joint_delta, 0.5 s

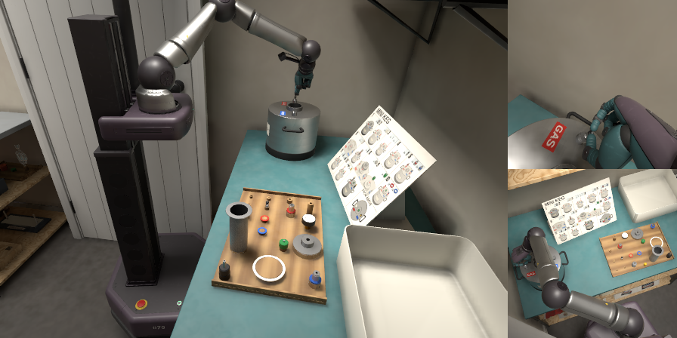R joints -45 57 -50 75 -96 -74 81, 587 280 1006, -7 4 -100, 21 98 2, 0, tips 18 35 106, 19 55 108, 7 45 64, -10 42 58, -22 41 52. Torso joints 734. Base. Camera 285 -992 1394, 9 85 -51, 100 -8 4

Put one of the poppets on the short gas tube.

R501504503501504503496501t501503499i500497499m500500500r500499500l501499500 B500500500
